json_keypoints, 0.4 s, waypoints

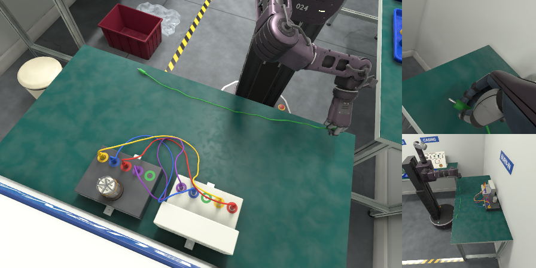R 420 166 60, -1 7 -100, 99 11 0, 7, tips 12 29 104, 20 48 106, 6 49 104, -9 35 47, -18 35 42. Base. Camera 876 -210 713, -44 -5 -90, -23 97 6
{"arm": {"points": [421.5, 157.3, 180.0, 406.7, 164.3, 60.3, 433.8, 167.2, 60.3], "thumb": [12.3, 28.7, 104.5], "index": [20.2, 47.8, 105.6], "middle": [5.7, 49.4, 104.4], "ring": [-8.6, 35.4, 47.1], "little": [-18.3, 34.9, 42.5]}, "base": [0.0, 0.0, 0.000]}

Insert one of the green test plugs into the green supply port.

{"arm": {"points": [439.1, 116.0, 250.8, 450.9, 98.5, 132.2, 469.8, 104.3, 135.0], "thumb": [15.2, 52.9, 94.0], "index": [17.2, 35.3, 100.2], "middle": [4.3, 39.9, 100.0], "ring": [-7.9, 34.7, 47.9], "little": [-17.8, 34.0, 43.1]}, "base": [0.2, -0.2, 0.000]}
